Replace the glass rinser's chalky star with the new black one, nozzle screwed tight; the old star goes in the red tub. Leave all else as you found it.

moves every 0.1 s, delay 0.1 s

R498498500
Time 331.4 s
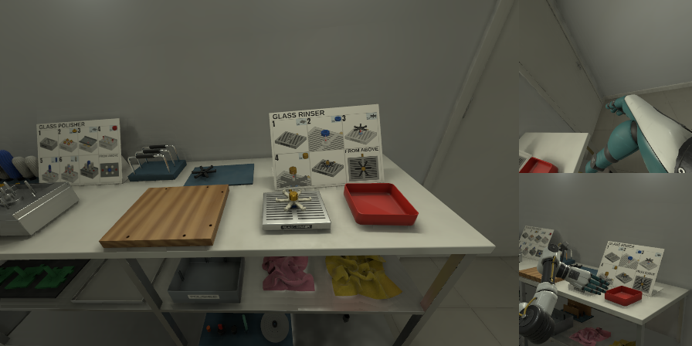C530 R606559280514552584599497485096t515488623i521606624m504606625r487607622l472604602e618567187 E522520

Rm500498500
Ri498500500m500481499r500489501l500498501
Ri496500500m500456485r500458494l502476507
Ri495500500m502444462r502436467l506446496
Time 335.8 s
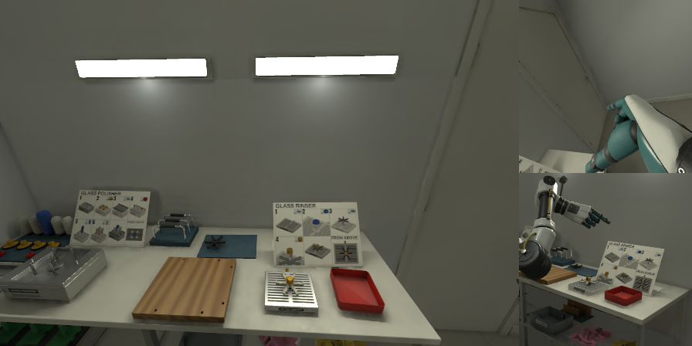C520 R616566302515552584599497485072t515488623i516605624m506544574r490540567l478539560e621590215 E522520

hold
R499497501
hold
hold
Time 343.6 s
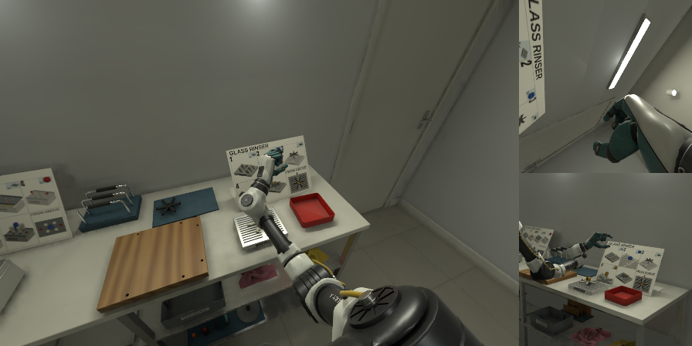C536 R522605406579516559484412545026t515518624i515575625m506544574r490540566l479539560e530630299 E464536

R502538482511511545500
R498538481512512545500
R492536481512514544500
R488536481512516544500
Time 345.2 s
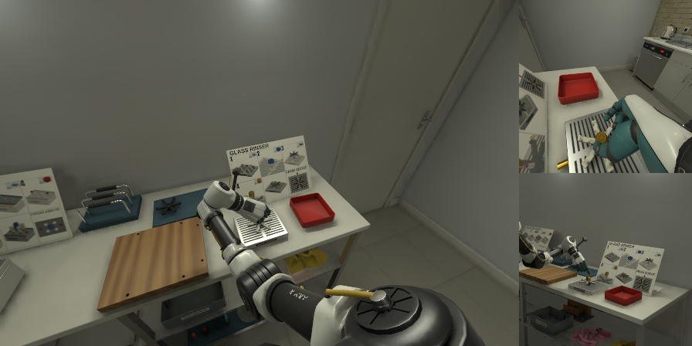C536 R499650384519586547593499464026t515518624i515575625m506544574r490540566l479539560e500621300 E464536

R500499499
hold
hold
R500498498
R500499498500502500500t500501500i500499500
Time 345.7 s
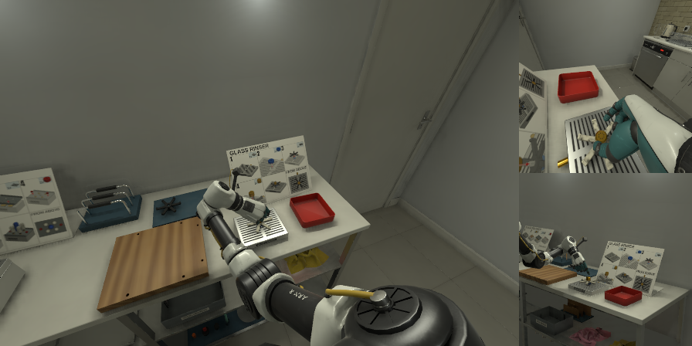C536 R499650384518587547593500464026t515518624i515575625m506544574r490540566l479539560e500621300 E464536

R499504499500510500500t500507499i500494499m500500499r500500499l500500499
R498509500500517500500t500501500i500499500m500500501r500500501l501500500
R498514499500515500500t501508499i501493499m500500499r500500499l500500499
R499516498500508500500t500498500i500502500m500500501r500500501l500500501
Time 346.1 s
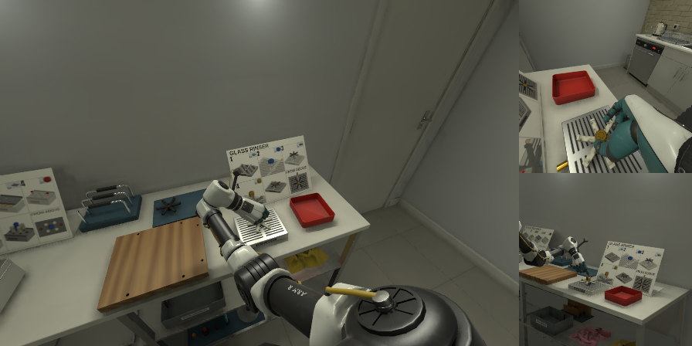C536 R499653384525587543587500451021t515522624i515572625m506543574r490540566l479539559e497616305 E464536

R499515498
R500511498i499503501
R500506498
hold
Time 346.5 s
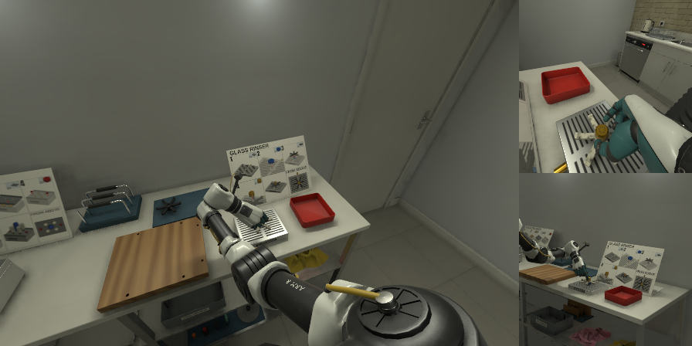C536 R499658384526587542585500448022t515521624i515573625m506543574r490540566l478539560e497616305 E464536

hold
hold
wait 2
R499496498
hold
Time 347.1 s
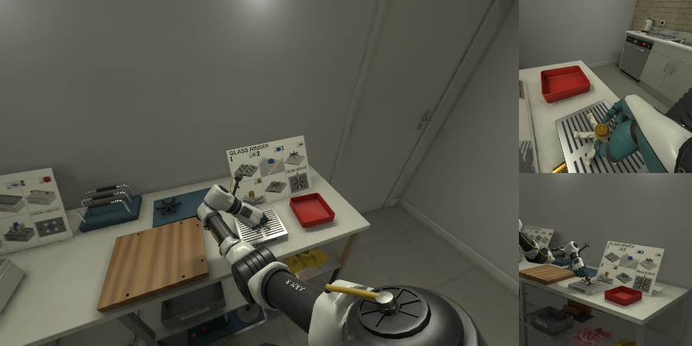C536 R499659384526587542585500448023t515520624i515573626m506543574r490540566l478539560e497616305 E464536

hold
hold
Rt500504501i500494500
hold
Rt500505500i500494499
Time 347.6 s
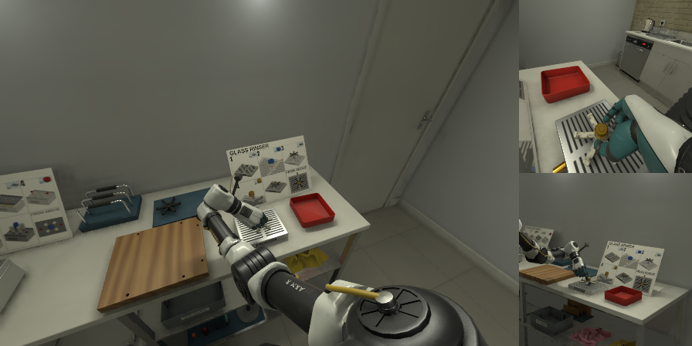C536 R498659384526587542585500448020t515522624i515571626m506543574r490540566l478539560e497616305 E464536

Rt500506500i500493500
Rt500506500
hold
Rt501505498i501495498m500500499r500500499l501500499
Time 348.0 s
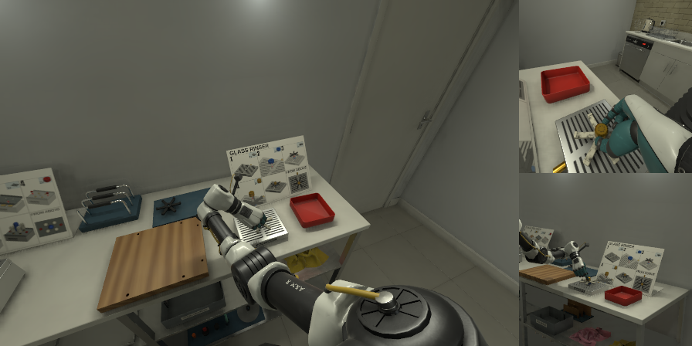C536 R498659384526587542585500448013t515527625i515565626m506543574r490540566l478539560e497616305 E464536

Rt501513496i502487495m500500497r500500497l501500497
Rt502520494i503481493
Rt501520494i503481493m500500497r500500497
R500497498500495500500t502520494i503481494m500500497r500500497l501500497
R501497498500482500500m500500497
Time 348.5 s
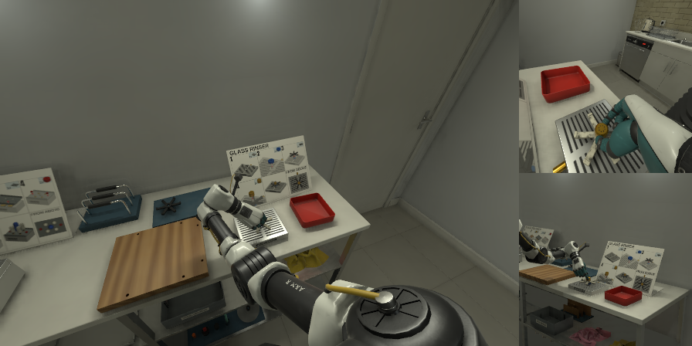C536 R499659384525587543586500449011t515528624i515564625m506544571r490540563l479539557e497616304 E464536

R503497497500468500500m500500497r500500497
R504497497501459500500t501518494i503480493m500500497r500500497l500500498
R505497498501453500500
R505497499500448500500m500500497r500501497l500500498
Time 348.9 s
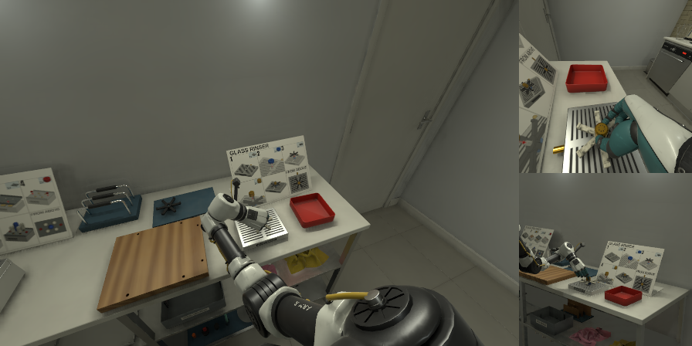C536 R499659384501587549600501496011t515529624i515565625m507544567r490540559l479539554e507630290 E464536

R504497500495443498500
R503496502490440494500t501519494m500500497l500501498
R501496504487439489500
R499495504486439485500m500501498r500501499
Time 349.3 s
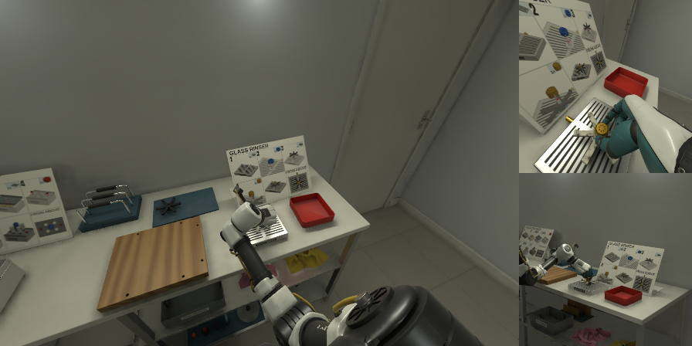C536 R499659384476591533581499559010t516529624i515565625m507544564r490541557l479540552e521637283 E464536

R497496503488440482500
R495496502491441480500l500501499
R494496500496441479500t500517495r499501499
R494496499500440478500
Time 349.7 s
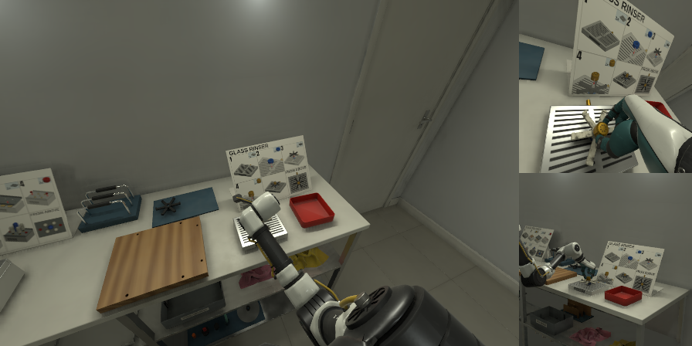C536 R499659384487599503514499599011t515529624i515565625m507545563r490542557l478541551e534635288 E464536

R495497497505440479500
R495497495508440480500
R497498494512441483500
R498498493514440486500
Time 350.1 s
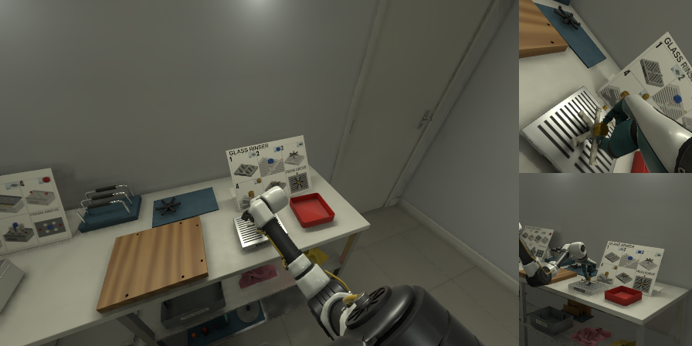C536 R498659384512599510439500579011t513530624i515566625m507545563r490542556l478541551e542633292 E464536

R500498493515442491500
R501498493515444494500
R503498494513446498500t504518495i504479493r500501500l500501500
R503498496510448500500
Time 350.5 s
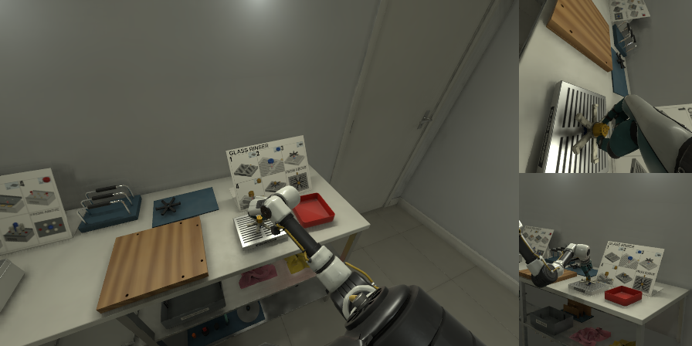C536 R498659384506592539401500515011t513529624i515565625m507545563r490542556l478541551e555628295 E464536

R504498497507449501500
R504499498505450502500
R505499499503450503500
R505498500501452502500
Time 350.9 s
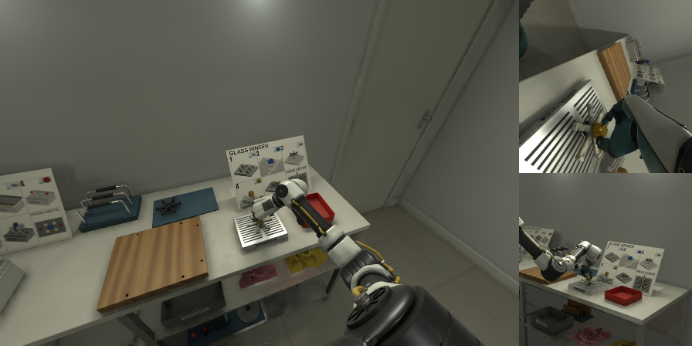C536 R499659384473587541418501443011t514528624i516564625m507545563r490543556l478542551e560617308 E464536

R504498501500456501500
R503498501500459500500t504519494
R502498500500469500500
R501498499500482500500
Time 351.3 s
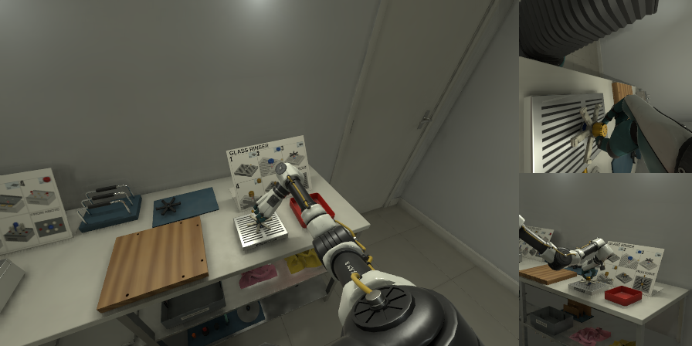C536 R499658384454586521458500409011t515528624i516564625m507545563r490543556l478542551e543610320 E464536

R501498498
hold
hold
R501498497500501499500t502510497i501490497
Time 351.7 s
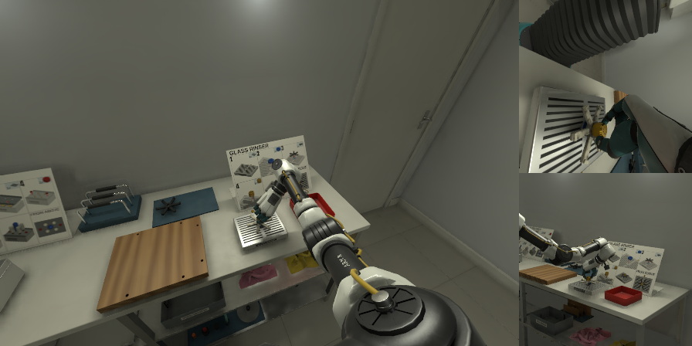C536 R499658384453586518464500407011t515528624i516564625m507545563r490543556l478542551e540609322 E464536

R501498497500503499500t501500500i500501500
R501498497500506500500t500498500i500502500
R500498498500511500500t500497500i500505500
R499498497500523500500t501494500i500507500m500499503r500499502l500499501
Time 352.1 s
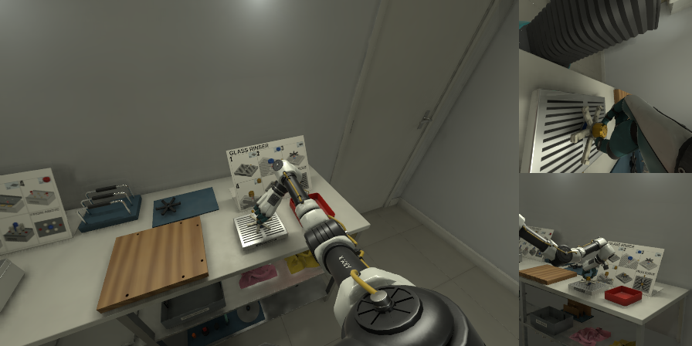C536 R499659384455587521457500410016t514525625i516566625m507545563r490543556l478542551e543611320 E464536

R498498496500535499500i499507500m500499506r500500504l501497503
R497498495500544499500t501497500i499504500r500499504l501498506
R495497495499548499500m500500506r500497505l501499504
R494497496497550499500m500500506r500497504l500500502
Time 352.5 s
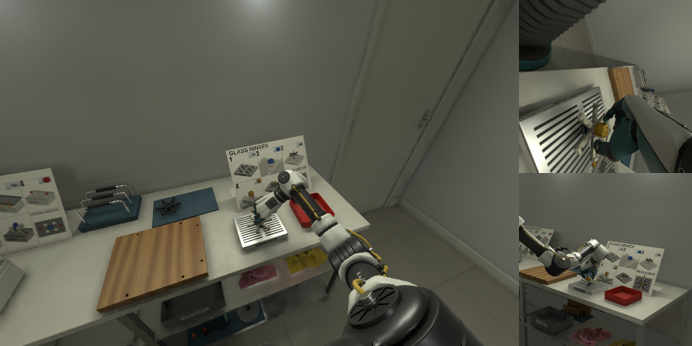C536 R499659384474588540418501443023t515521624i515573625m507544569r490541561l478540556e559617308 E464536

R493497497495551500500r500499504l500500502
R493497499493551500500r500501503
R493497501490552501500r500500502
R494497502488555502500r500500502l501500502
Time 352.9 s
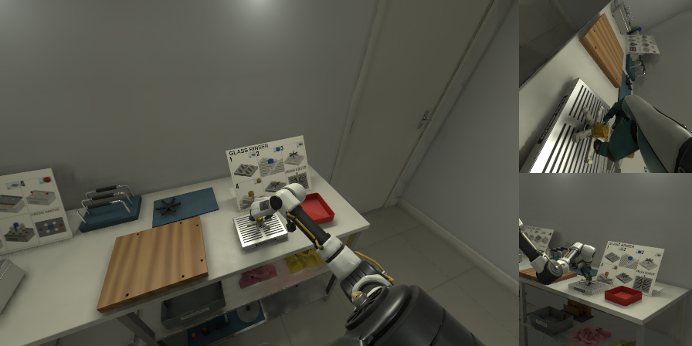C536 R499659384503592538400500507023t515521624i515573625m507544574r490540565l478540557e559625298 E464536

R496496503487557505500
R498496503486558508500
R499497503486559512500l500499501
R500497503488559516500
